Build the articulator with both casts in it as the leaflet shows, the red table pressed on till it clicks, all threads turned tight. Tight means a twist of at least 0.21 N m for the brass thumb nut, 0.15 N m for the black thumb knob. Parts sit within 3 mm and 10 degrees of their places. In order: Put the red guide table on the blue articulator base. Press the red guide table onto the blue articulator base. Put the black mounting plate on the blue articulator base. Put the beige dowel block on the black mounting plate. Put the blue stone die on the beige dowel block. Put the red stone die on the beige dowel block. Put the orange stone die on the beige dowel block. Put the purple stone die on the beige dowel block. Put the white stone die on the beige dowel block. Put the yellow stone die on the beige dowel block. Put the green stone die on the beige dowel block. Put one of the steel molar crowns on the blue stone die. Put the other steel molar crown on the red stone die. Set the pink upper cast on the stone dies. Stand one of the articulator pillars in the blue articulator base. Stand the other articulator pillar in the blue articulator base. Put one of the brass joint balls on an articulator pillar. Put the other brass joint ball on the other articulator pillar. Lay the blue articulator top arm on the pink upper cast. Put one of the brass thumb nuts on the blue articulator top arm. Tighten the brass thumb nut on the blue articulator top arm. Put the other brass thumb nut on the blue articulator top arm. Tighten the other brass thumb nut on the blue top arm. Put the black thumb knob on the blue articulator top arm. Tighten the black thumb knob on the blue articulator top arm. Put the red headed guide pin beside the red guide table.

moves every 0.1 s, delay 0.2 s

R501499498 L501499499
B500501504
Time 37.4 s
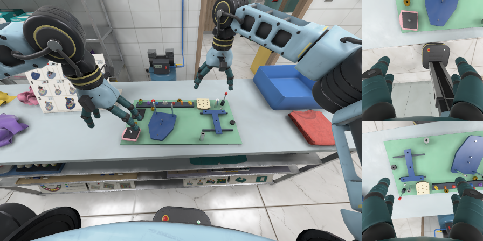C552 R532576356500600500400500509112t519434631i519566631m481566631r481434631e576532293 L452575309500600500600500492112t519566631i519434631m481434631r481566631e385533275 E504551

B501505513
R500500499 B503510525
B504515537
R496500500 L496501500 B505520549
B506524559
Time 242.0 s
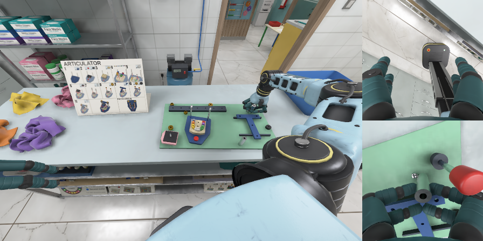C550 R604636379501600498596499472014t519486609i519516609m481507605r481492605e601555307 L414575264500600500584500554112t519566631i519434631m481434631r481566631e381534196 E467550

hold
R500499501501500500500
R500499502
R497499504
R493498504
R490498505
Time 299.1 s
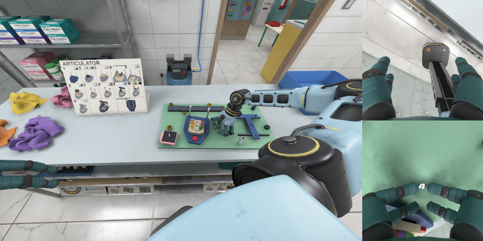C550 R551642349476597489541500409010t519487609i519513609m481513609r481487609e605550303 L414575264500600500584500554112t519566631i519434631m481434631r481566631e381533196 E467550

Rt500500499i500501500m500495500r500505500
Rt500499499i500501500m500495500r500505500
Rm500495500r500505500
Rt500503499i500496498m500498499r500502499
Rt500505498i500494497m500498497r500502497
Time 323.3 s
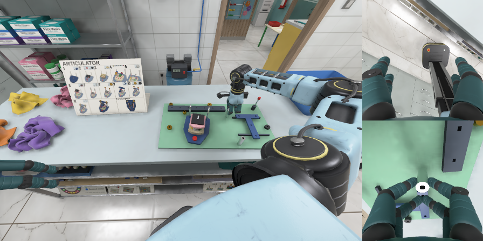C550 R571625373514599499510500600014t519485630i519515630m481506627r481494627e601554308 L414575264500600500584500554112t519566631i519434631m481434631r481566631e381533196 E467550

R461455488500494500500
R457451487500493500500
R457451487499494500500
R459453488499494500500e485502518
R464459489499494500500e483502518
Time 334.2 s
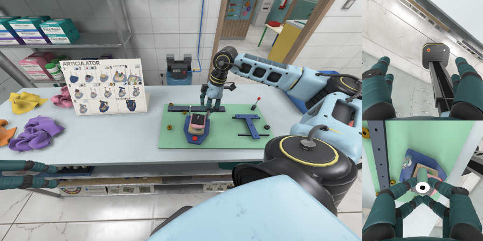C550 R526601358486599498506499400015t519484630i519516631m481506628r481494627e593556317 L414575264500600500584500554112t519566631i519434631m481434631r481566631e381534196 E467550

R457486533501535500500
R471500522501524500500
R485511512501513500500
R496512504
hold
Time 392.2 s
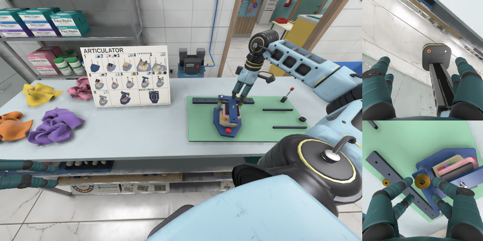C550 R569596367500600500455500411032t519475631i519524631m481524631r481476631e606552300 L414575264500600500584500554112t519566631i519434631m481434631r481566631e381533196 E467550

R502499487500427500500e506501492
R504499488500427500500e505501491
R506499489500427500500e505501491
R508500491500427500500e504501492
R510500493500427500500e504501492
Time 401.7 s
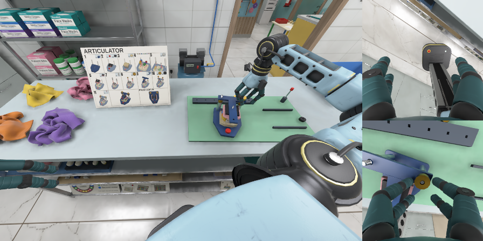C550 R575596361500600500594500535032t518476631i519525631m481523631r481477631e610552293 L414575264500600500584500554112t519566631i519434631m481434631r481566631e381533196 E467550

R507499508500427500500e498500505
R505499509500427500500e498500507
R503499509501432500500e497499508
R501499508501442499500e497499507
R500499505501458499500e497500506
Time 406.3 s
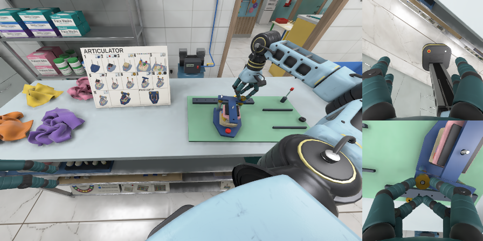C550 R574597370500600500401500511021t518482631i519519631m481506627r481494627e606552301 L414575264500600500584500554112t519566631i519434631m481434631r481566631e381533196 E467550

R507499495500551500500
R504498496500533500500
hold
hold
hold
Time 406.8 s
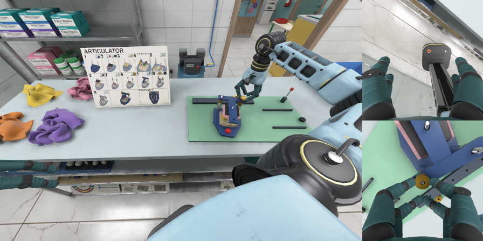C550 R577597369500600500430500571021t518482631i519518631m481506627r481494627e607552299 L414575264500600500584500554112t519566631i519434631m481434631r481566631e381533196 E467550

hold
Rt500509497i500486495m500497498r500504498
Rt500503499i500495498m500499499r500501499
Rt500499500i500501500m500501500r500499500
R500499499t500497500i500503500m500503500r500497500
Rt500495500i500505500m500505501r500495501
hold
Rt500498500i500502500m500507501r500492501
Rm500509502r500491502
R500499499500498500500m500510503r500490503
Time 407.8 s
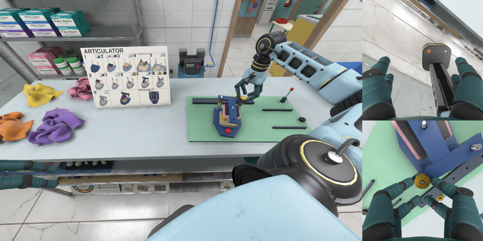C550 R577596369500600500430500572031t518476631i519523631m481511627r481489627e607552299 L414575264500600500584500554112t519566631i519434631m481434631r481566631e381533196 E467550

R498499500500486500500m500509503r500492503
R496499501500471500500r500494502
R493499502500453500500m500504501
R491499502500441500500
R489499501500433500500
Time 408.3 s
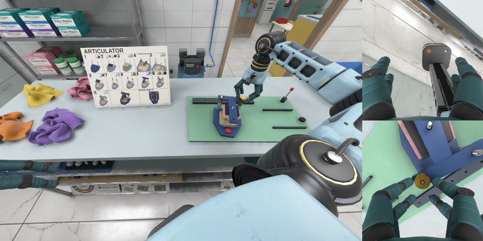C550 R576596369500600500417500556031t518476631i519524631m481522631r481478631e606552300 L414575264500600500584500554112t519566631i519434631m481434631r481566631e381533196 E467550

R489499499500431500500r500499500
R489499497500430500500
R489499494500430500500e500502502
R490499492501429500500e501502500
R492499491501429500500e502502498
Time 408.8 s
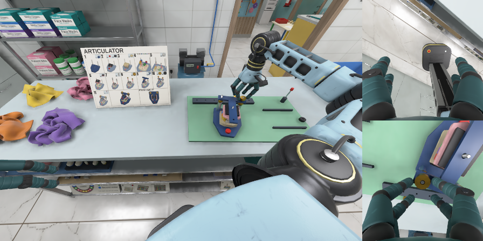C550 R572596369500600500408500461031t518476631i519524631m481524631r481476631e605551301 L414575264500600500584500554112t519566631i519434631m481434631r481566631e381533196 E467550

R495499489500429500500e503501496
R497499488500430500500e504501495
R499499488500430500500e505501493
R501499488500430500500e505501492
R503500488500430500500e506501492
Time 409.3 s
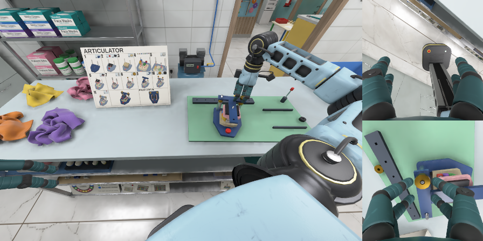C550 R569596366500600500489500401031t518476631i519524631m481524631r481476631e607552299 L414575264500600500584500554112t519566631i519434631m481434631r481566631e381533196 E467550

R505499489500430500500e506501491
R507499490500430500500e504501491
R509499492500429500500e504501492
R511500494500429500500e503501493
R511499496500429500500e503501494
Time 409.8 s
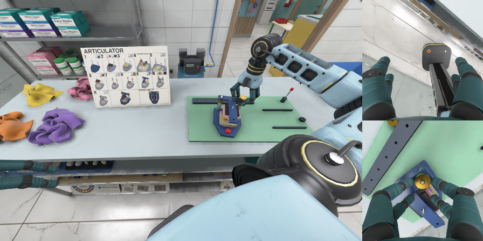C550 R571596361500600500581500441031t518476631i519524631m481524631r481476631e609553295 L414575264500600500584500554112t519566631i519434631m481434631r481566631e381533196 E467550

R511499499500430500500i500501500e502500496
R511499501500432500500e501500498
R509499503500439500500e500500500
R507500503500450500500e500500501
R504499502500468500500e500500501
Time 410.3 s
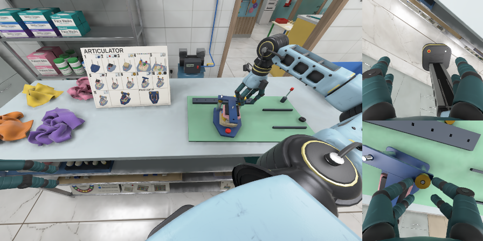C550 R575596361500600500591500540032t518476631i519524631m481524631r481476631e610553293 L414575264500600500584500554112t519566631i519434631m481434631r481566631e381533196 E467550

R502499500e500500501
Re500500500
hold
hold
Rt500504500i500495500m500496500r500505500
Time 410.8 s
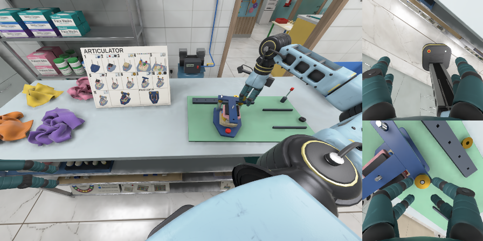C550 R577596362500600500571500571032t518476631i519524631m481524631r481476631e609553294 L414575264500600500584500554112t519566631i519434631m481434631r481566631e381533196 E467550

Ri500490500
Rt500504500m500496500
Rt500504500i500496500m500496500r500505500
Rt500499500i500501500m500496500r500504500
Rm500496500r500504500
Rt500504499i500492498m500495499r500505499
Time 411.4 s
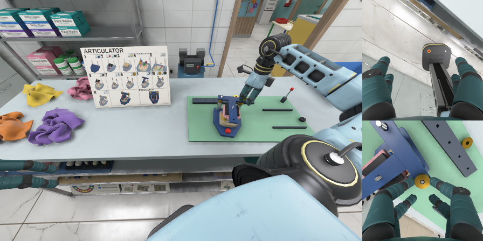C550 R577596362500600500571500570023t518480631i519519632m481519631r481482631e609553294 L414575264500600500584500554112t519566631i519434631m481434631r481566631e381533196 E467550

Rt500515495i500477491m500482492r500518492
Rt500523490i500465482m500471484r500529483
Rt500525488i500463478m500470481r500530481
R499499498501502500500t500525488i500462477m500477485r500523485
R498499497501512500500m500478486
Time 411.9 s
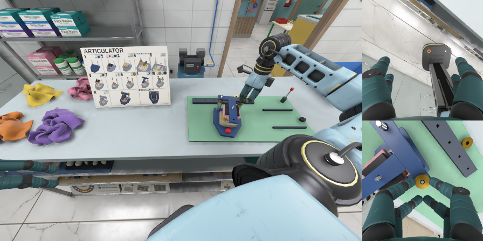C550 R577596362500600500571500570020t518482630i519518631m481506626r481495626e609553294 L414575264500600500584500554112t519566631i519434631m481434631r481566631e381533196 E467550

R497499496500526500500
R494499495500541500500
R492499495500553500500
R490499496500560500500e499502503
R490499498500562500500e499502505
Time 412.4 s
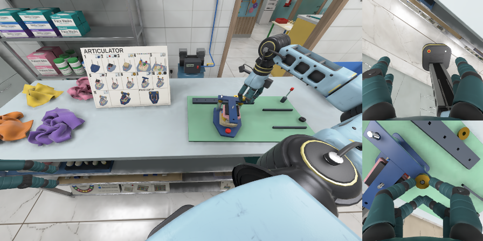C550 R576596361500600500590500543019t518482630i519518631m481505626r481495626e610552293 L414575264500600500584500554112t519566631i519434631m481434631r481566631e381533196 E467550

R490499500500563500500e498501506
R490499501500561500500e498499507
R492499502500555500500e498499506
R494499503501545501500e498500506
R496499501501528500500
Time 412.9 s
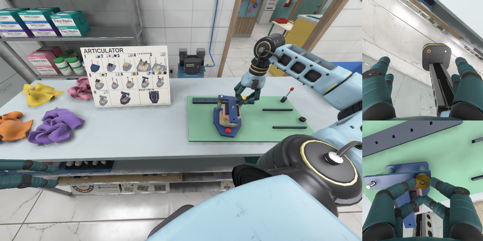C550 R571596361500600500589500455019t518482630i519518631m481505626r481495626e609552296 L414575264500600500584500554112t519566631i519434631m481434631r481566631e381533196 E467550

R498499500500514500500
hold
hold
hold
R498499500501513500500
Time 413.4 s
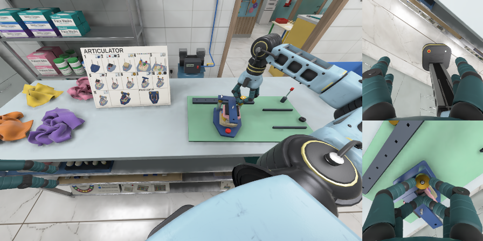C550 R570596362500600500569500428019t518482630i519518631m481505626r481495626e608552297 L414575264500600500584500554112t519566631i519434631m481434631r481566631e381533196 E467550

R497499502501528500500
R496499505501545500500
R496499507500556500500
R498498509500563500500
R500499509500565500500
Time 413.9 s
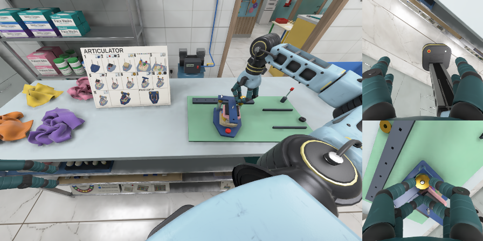C550 R569596363500600500540500408019t518482630i519518631m481505626r481495626e607552298 L414575264500600500584500554112t519566631i519434631m481434631r481566631e381533196 E467550

R502499509501566500500
R503499509501566500500
R505498508501567500500
R507498507501565500500
R507498505500558500500
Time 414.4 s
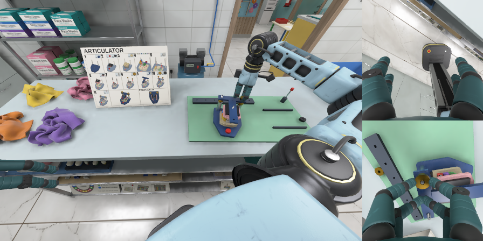C550 R570596368500600500447500415019t518482630i519518631m481505626r481495626e606551301 L414575264500600500584500554112t519566631i519434631m481434631r481566631e381533196 E467550

R506499503500547500500e499503502 Le500499501
R504499501500530500500
hold
hold
hold
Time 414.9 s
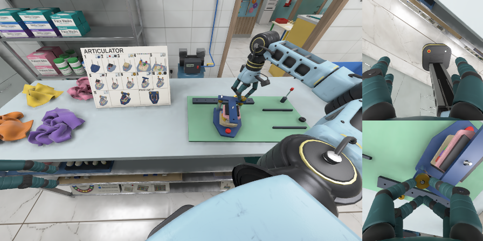C550 R572597370499600500404499470019t517482630i519518631m481505626r481495626e605552301 L414575264500600500584500554112t519566631i519434631m481434631r481566631e381533196 E467550

hold
Rt501518493i499470485m500483490r500517490
Rt500506498i500489496m500494497r500506497
Rt500499500i500501500m500501500r500499500
Rt500497500i500503500m500503500r500497500
Rt500495500i500505500m500505500r500495500
Rt501493500i500506499m500511502r500488502
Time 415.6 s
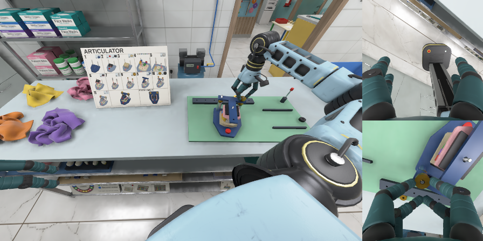C550 R572597370500600500404500472024t517480630i519520631m481508627r481493627e605552301 L414575264500600500584500554112t519566631i519434631m481434631r481566631e381533196 E467550

Ri500504500m500513504r500486504
Rt501499501i500502500m500512504r500487504
R500498499m500508502
R500495498500498500500m500505501r500495501
R499491498500495500500t501501500
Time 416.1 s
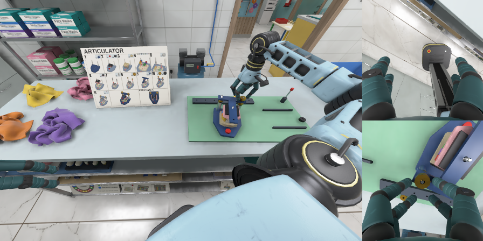C550 R572597370500600500404500472034t518475631i519525631m481521630r481479631e605552301 L414575264500600500584500554112t519566631i519434631m481434631r481566631e381533196 E467550

R499488498500492500500r500498500
R498487498500492500500
R499491499500494500500
hold
R500498499m500501500
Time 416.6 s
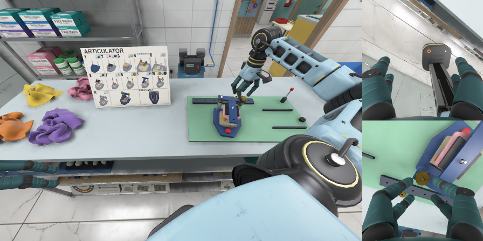C550 R572593370500600500407500464033t519476631i519525631m481524631r481476631e605552302 L414575264500600500584500554112t519566631i519434631m481434631r481566631e381533196 E467550

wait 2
R500492499t500497500i500502500m500503500r500497500
R501487502501501500500
R505491514504505501500
R510503527506509502500
R514519539508512502500i500501500
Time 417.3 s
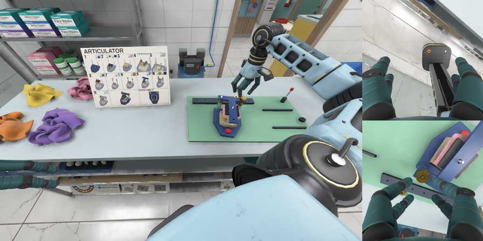C550 R572590370499600500407500464036t519474631i519526631m481526631r481474631e604552303 L414575264500600500584500554112t519566631i519434631m481434631r481566631e381533196 E467550

R516532546510514502500
R517540549511515502500
R517542548512516502500
R516540544512515501500
R514535539511513500500
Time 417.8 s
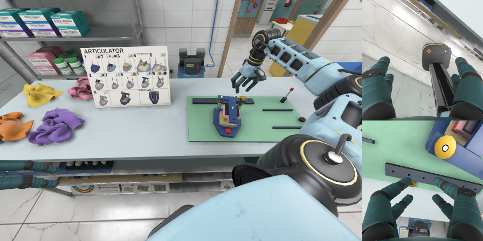C550 R578601389497599512402499482038t519473631i519527631m481527631r481473631e600552309 L414575264500600500584500554112t519566631i519434631m481434631r481566631e381533196 E467550

R510529528508509500500
R506522516506505500500
R503514506
hold
hold
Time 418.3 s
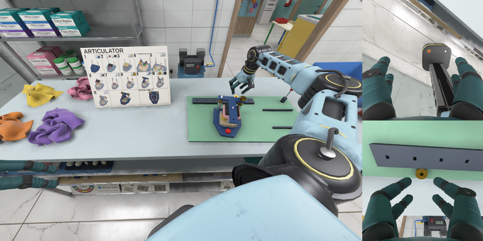C550 R583614402499597523400500496038t519473631i519527631m481527631r481473631e596554314 L414575264500600500584500554112t519566631i519434631m481434631r481566631e381533196 E467550

hold
hold
R500505499
R500510499
R500515499
